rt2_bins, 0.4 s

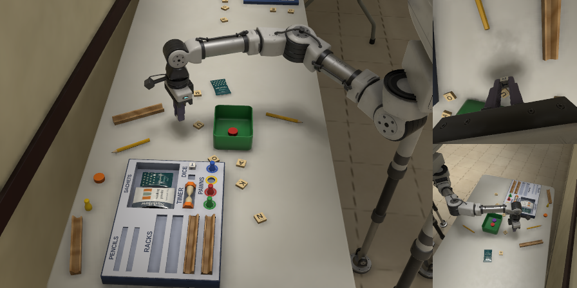R 846 -166 58, 0 0 -100, 47 -88 0, 17. Base. Camera 692 1018 1056, 2 -73 -69, -100 -4 1

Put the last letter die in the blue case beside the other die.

0 113 196 143 127 128 90 255 128 128 128
